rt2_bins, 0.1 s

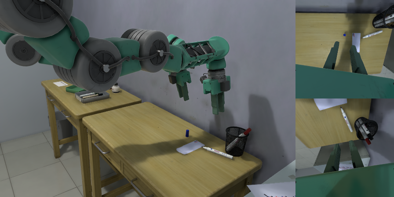R 646 -158 914, 3 -19 -98, 100 7 2, 27. L 649 34 915, 28 -8 -96, -26 -97 0, 32. Base. Camera -79 -675 1287, 56 75 -35, 81 -59 2

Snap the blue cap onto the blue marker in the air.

0 131 130 125 127 128 139 190 130 126 125 128 126 126 176 128 128 128
